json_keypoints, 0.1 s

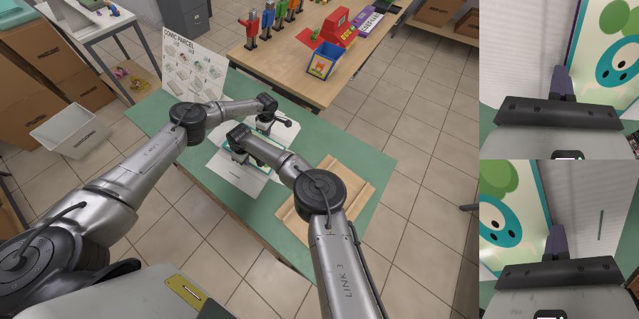R 486 170 872, -2 -18 -98, -100 6 1, 0. L 674 158 873, 0 -17 -99, -100 6 -1, 0. Base. Camera 213 32 1526, 37 22 -90, 52 -86 0
{"right": {"points": [488.5, 191.1, 989.6, 495.6, 169.4, 871.4, 475.6, 170.6, 871.7]}, "left": {"points": [674.0, 178.1, 991.7, 663.9, 158.5, 873.3, 683.9, 157.3, 873.5]}, "base": [0.0, 0.0, 0.000]}

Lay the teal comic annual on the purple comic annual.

{"right": {"points": [491.9, 189.5, 983.7, 501.4, 167.9, 865.6, 480.4, 169.4, 865.5]}, "left": {"points": [673.8, 176.5, 983.7, 661.6, 157.1, 865.5, 681.5, 155.6, 865.4]}, "base": [0.0, -0.1, 0.000]}
